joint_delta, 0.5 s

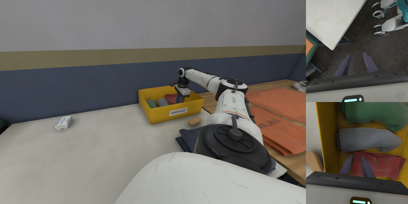R joints 90 102 -89 58 88 -84 -83, 228 -796 40, 8 -10 -99, 62 -77 13, 34. L joints 97 72 -59 118 108 -112 -39, 365 315 221, 15 -10 -98, -99 -1 -15, 51. Torso joints 285. Base. Head -66 29. Camera 107 -83 462, 36 -80 -48, -91 -41 0

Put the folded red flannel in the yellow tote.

R506517550511469462487508 L502499501498501498500500 T499 B500500500
